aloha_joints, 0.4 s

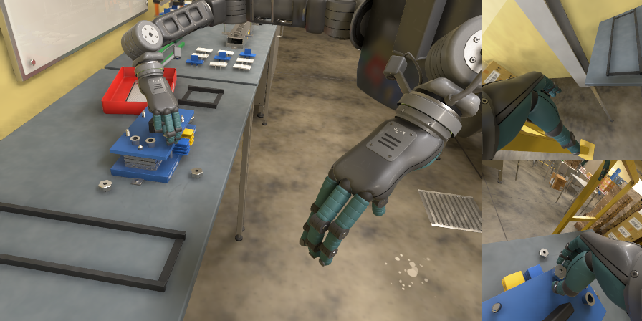R joints 83 66 -90 93 121 -67 -66, 516 -289 87, -1 1 -100, 8 100 1, 35, tips 15 22 124, 24 71 125, 7 72 125, -10 40 66. L joints 59 56 -39 126 57 -98 51, 496 235 229, 0 0 -100, -100 0 0, 96, tips 15 12 123, 21 -106 124, 4 -106 125, -12 -107 122. Torso joints 262. Base. Camera 792 433 533, -46 -69 -56, -85 53 5
[1.022, 0.978, -0.681, 2.198, 0.997, -1.715, 0.894, 1.00, 0.015, 0.012, 0.123, 0.021, -0.106, 0.124, 0.004, -0.106, 0.125, -0.012, -0.107, 0.122, 1.455, 1.144, -1.567, 1.624, 2.118, -1.167, -1.157, 0.36, 0.015, 0.022, 0.124, 0.024, 0.071, 0.125, 0.007, 0.072, 0.125, -0.010, 0.040, 0.066, 0.262, 0.000, 0.000, 0.000]

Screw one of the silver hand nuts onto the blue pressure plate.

[1.023, 0.977, -0.680, 2.199, 0.998, -1.717, 0.896, 1.00, 0.015, 0.012, 0.123, 0.021, -0.106, 0.124, 0.004, -0.106, 0.125, -0.012, -0.107, 0.122, 1.472, 0.916, -1.566, 1.354, 2.169, -1.617, -1.762, 0.25, 0.015, 0.027, 0.124, 0.024, 0.065, 0.125, 0.007, 0.064, 0.125, -0.010, 0.040, 0.066, 0.261, 0.000, 0.000, 0.000]
